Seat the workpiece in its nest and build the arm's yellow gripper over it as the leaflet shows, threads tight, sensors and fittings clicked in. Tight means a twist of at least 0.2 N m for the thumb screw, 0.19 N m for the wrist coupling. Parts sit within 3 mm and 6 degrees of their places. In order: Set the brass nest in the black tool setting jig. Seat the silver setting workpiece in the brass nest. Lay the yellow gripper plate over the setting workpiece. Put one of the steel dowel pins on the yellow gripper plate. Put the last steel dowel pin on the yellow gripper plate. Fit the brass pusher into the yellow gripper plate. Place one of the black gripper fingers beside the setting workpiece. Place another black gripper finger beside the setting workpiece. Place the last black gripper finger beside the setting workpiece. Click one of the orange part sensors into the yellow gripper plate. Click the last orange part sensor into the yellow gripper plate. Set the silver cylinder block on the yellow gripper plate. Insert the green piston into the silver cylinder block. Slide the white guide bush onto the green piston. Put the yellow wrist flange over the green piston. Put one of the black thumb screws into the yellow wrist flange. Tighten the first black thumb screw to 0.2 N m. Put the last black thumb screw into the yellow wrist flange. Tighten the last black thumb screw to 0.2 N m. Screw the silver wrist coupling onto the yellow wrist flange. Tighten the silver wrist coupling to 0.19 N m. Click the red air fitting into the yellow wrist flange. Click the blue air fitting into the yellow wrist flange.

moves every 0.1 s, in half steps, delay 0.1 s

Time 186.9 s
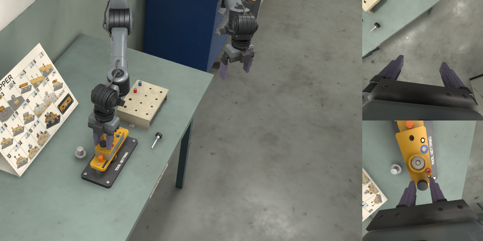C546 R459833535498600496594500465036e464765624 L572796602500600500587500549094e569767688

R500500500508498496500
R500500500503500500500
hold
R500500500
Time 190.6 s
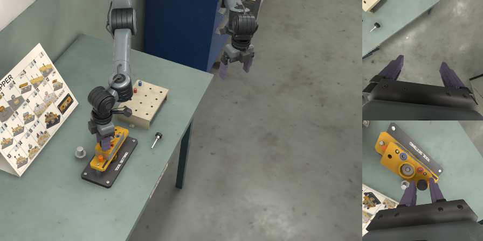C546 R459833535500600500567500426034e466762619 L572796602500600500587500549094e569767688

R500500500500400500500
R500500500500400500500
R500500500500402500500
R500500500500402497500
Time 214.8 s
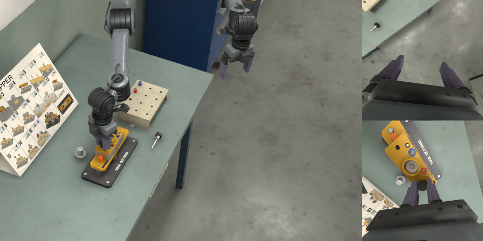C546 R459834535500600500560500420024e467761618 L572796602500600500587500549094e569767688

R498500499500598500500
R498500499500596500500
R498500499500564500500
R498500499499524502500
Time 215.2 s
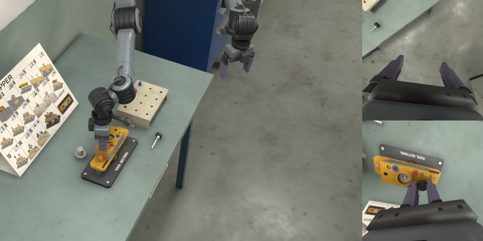C546 R459834535500600500499500400024e472756613 L572796602500600500587500549094e569767688

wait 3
R498500499500498500515
R498500499500500500510
hold
hold
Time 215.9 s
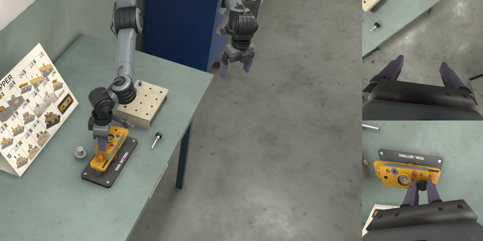C546 R459834535500600500496500400024e473756613 L572796602500600500587500549094e569767688

hold
hold
R502500501500496500500
R500500500500464500500
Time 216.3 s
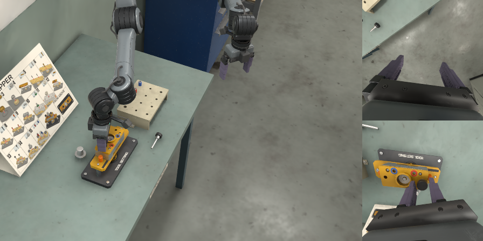C546 R459834535500600500497500400034e472756613 L572796602500600500587500549094e569767688

R500500500500426500500
R500500500500406500500
R500500500500400500500
R500500500498402499500
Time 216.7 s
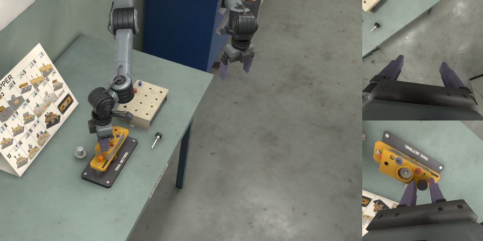C546 R459834535500600500552501414034e468760618 L572796602500600500587500549094e569767688

R500500500498402499500
R500500500500400500500
R500500500500402500500
R500500500501402498500
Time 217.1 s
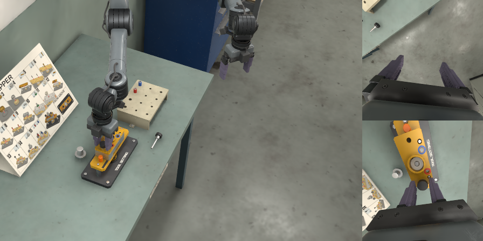C546 R459834535499600500597500475034e462764622 L572796602500600500587500549094e569767688

R500500500501402498500
R500500500500402500500
R500500500498402499500
R500500500498400499500
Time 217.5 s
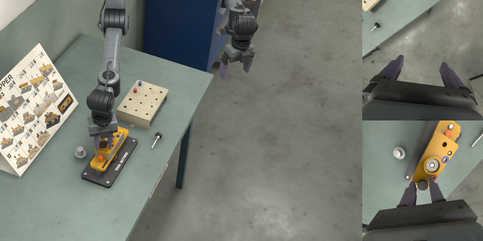C546 R459834535500600500587500549034e459765624 L572796602500600500587500549094e569767688

R500502500500400500500
R500502500500402500500
R500500500500402500500
R500498500501402498500
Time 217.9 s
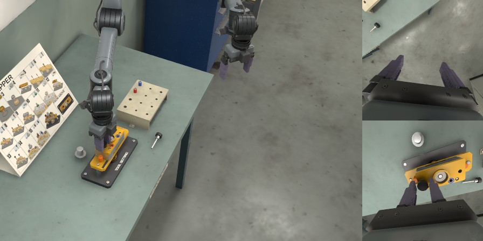C546 R459834535500600500527500596034e455765624 L572796602500600500587500549094e569767688

R500498500501402498500
R501500498500402500500
R500502500500402500500
R500500500501402498500e482488484
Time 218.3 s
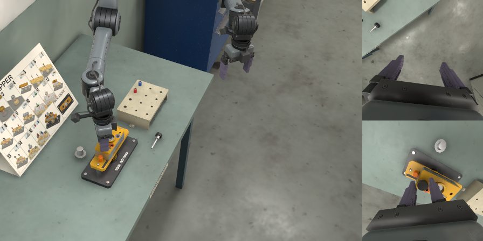C546 R459834535499600500452500588034e450762620 L572796602500600500587500549094e569767688

R500498500501404498500
R500500500500434500500
R498500499
hold
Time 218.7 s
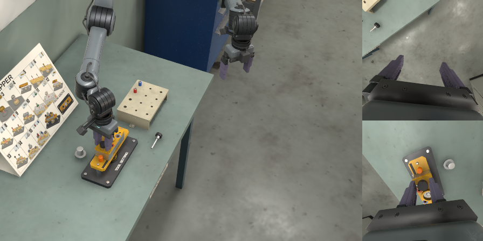C546 R459834535499600500412499547034e448760617 L572796602500600500587500549094e569767688

R502500501501500498466
hold
hold
hold
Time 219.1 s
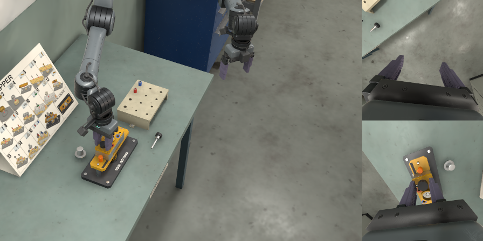C546 R459834535500600500412500547034e448760617 L572796602500600500587500549094e569767688

hold
hold
R500500500500504500500
R500500500500536500500
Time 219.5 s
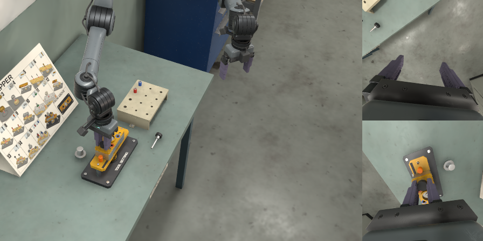C546 R459834535500600500412500547024e448760617 L572796602500600500587500549094e569767688

R500500500500576500500
R500500500500594500500
R500500500500600500500
R501500498500600500500
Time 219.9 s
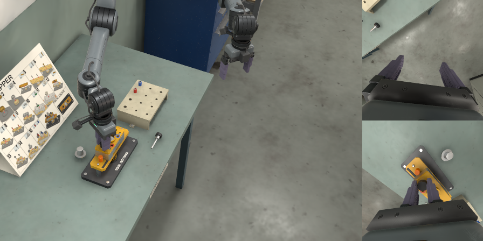C546 R459834535500600500452500588024e452763621 L572796602500600500587500549094e569767688

R501500498500600500500
R501500498500600500500
R501500498500600500500
R501500498498600499500
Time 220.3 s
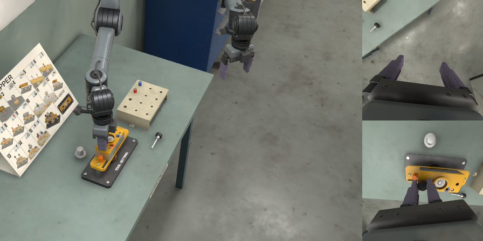C546 R459834535499600500526500596024e455765624 L572796602500600500587500549094e569767688

R501500498498602499500
R501500498498600499500
R501500498498600499500
R501500498500600500500
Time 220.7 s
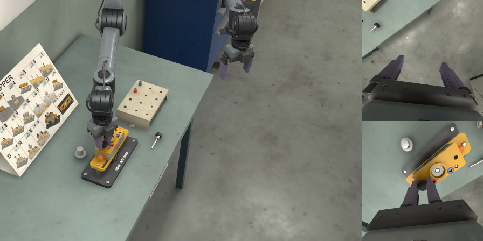C546 R459834535500600500586500550024e459765624 L572796602500600500587500549094e569767688

R500500497500600500500e522490487
R500500497498600499500
R500500497498600499500
R500500497498598499500
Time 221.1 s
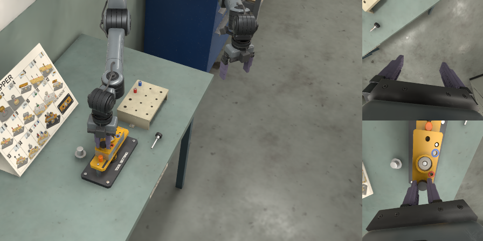C546 R459834535500600500597500475024e464763621 L572796602500600500587500549094e569767688

R500500497498598499500
R500500497498600499500
R500500497500600500500
R500500497500600500500
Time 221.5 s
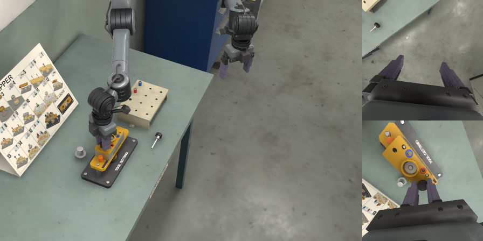C546 R459834535500600500560500420024e467760618 L572796602500600500587500549094e569767688

R498500499498598499500
R498500499499564502500
R498500499499524502500
hold
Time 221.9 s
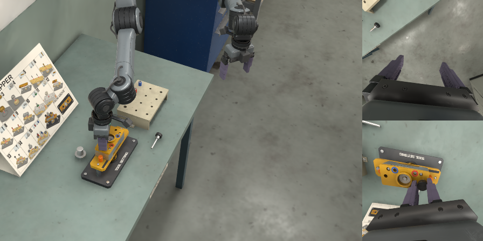C546 R459834535500600500497500400024e473756613 L572796602500600500587500549094e569767688

hold
R498500499500500500514
R498500499500500500510
hold
hold
